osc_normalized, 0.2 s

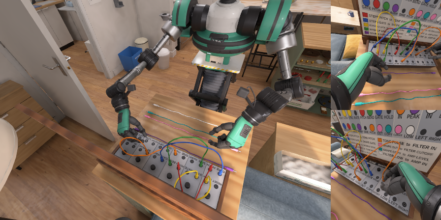R 647 -127 118, -11 63 -77, 98 17 0, 5, tips 15 33 125, 15 61 125, 6 44 70, -10 40 64, -22 40 56. L 551 124 148, -6 -71 -71, -94 -20 28, 7, tips 15 -31 124, 16 -63 125, 7 -43 74, -10 -40 66, -22 -39 59. Base. Camera 877 145 635, -57 -37 -73, -46 88 -8

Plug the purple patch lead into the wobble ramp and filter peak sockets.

[-0.255, -0.020, 0.058, -0.073, -0.004, -0.007, 0.84, 0.000, 0.000, 0.000, 0.000, 0.000, 0.000, 0.000, -0.001, 0.007, 0.000, 0.001, 0.006, 0.003, 0.000, 0.009, 0.006, 0.055, -0.051, 0.186, -0.020, -0.063, 0.86, 0.000, 0.000, 0.000, 0.000, 0.000, 0.000, 0.000, 0.000, 0.000, 0.000, 0.000, 0.000, 0.000, 0.000, 0.000, 0.000, 0.000, 0.000]
